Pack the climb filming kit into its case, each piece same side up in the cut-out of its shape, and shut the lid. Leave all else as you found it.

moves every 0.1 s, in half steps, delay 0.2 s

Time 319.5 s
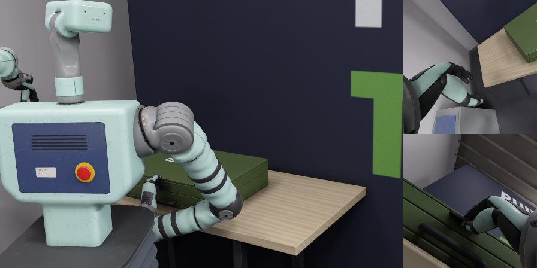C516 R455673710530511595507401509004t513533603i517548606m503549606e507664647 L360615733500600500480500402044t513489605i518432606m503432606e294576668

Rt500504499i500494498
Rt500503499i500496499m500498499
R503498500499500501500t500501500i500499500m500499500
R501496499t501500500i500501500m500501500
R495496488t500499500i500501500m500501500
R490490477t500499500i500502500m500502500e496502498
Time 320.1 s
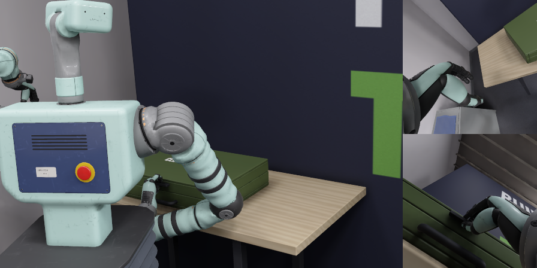C516 R455673710530511595507401509005t513531604i518549606m503549606e508664647 L360614733500600500480500402044t513489605i518432606m503432606e294576668

R483468467t500498500i500503500m500503500e500498503
R481444464t500497500e504494507
R490422480t500491500i500507499m500507499e513484520
R504406502t500486500i500512499m500511499e521470535
R516402518t500482501i500516500m500515500e528460542
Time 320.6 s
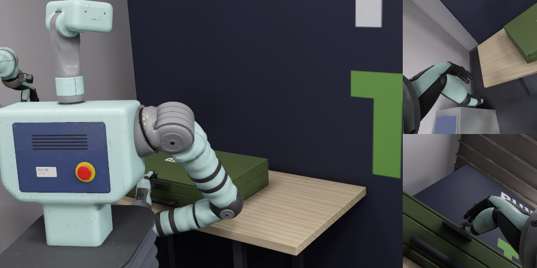C516 R452664703530512595508401510012t513528604i518552606m503553606e509663648 L360614733500600500480500402044t513489605i518432606m503432606e294576668

R523406528t500481500i500518500m500517500e529456544
R524416529t500481500i500518500m500518500e528456537
R524430527t500481500i500518500m500518500e524460529
R519450518t500484499m501516500
R511472509i500509498
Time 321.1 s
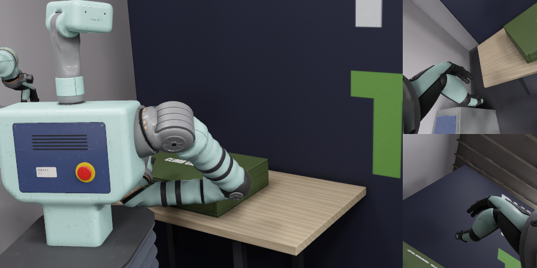C516 R456640710530512595508401510062t513502605i518577606m503576605e516651659 L360614734500600500480500402044t513489605i518432606m503432606e294576668

R506486503
hold
hold
hold
hold
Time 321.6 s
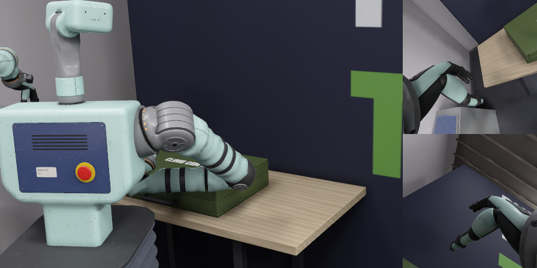C516 R458635712530512595507401510081t513490603i518587605m504589605e518649660 L360614733500600500480500402044t513489605i518432606m503432606e294576668

hold
hold
R501498499
hold
hold
